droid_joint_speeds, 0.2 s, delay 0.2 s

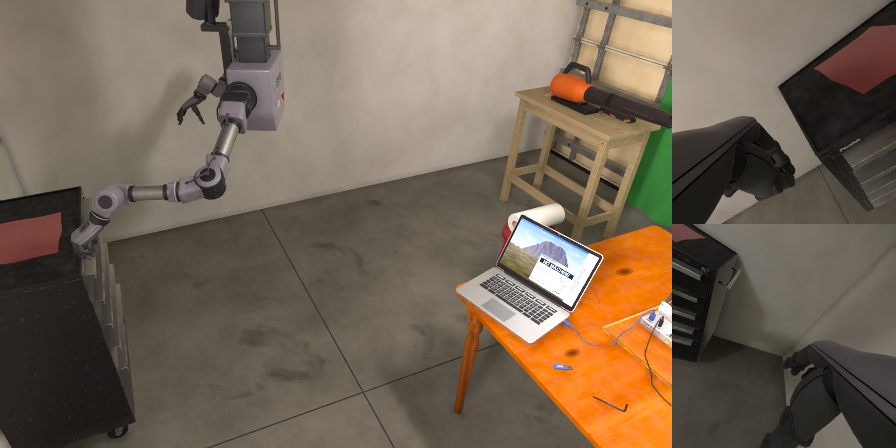R joints -43 105 129 17 -38 92, 436 -372 347, 0 0 -100, 100 0 0, 96, tips 15 -12 123, 26 105 124, 5 106 125, -16 106 122, -40 102 103. L joints 3 63 82 46 -55 28, 473 691 318, 0 0 -100, -87 -50 0, 0, tips 15 -41 124, 21 -52 126, 5 -51 125, -12 -41 60, -27 -39 55. Torso joints 595. Base. Camera -433 2002 1354, 5 -83 -56, -100 -6 -1

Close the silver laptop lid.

[-0.01, 0.00, 0.01, -0.01, 0.00, 0.01, 0.00, 0.000, 0.000, 0.000, 0.000, 0.000, 0.000, 0.000, 0.000, 0.000, 0.000, 0.000, 0.000, 0.000, 0.000, 0.000, -0.01, 0.01, 0.00, 0.01, 0.01, 0.00, 1.00, 0.000, 0.000, 0.000, 0.000, 0.000, 0.000, 0.000, 0.000, 0.000, 0.000, 0.000, 0.000, 0.000, 0.000, 0.000, 0.000, -0.014, 0.145, 0.49]
